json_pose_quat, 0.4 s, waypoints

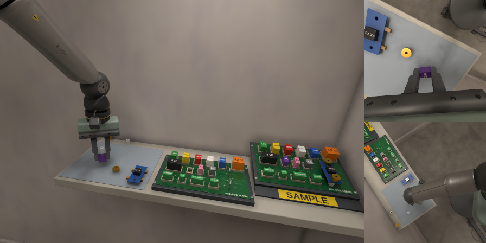R 509 107 42, 0 0 -100, -95 32 0, 23. Base. Camera 323 -486 401, 61 70 -37, 77 -63 6
{"arm": {"position": [0.509, 0.107, 0.042], "rotation": [0.000, -0.583, 0.812, -0.001], "gripper": 0.023}, "base": [0.000, 0.000, 0.000]}

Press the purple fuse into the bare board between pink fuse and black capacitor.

{"arm": {"position": [0.548, 0.075, 0.092], "rotation": [-0.002, -0.653, 0.757, 0.000], "gripper": 0.000}}
